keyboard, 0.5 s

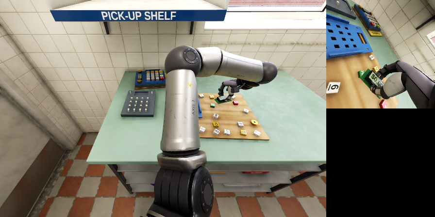R 287 386 467, 0 100 0, -28 0 96, 21, tips 13 22 104, 20 55 105, 6 56 105, -9 34 50. Base. Head -67 45. Camera 464, 0 70 71, 100 0 0

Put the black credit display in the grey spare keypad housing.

> a137 r1 w42 e6 x14 ring 0 1 -1
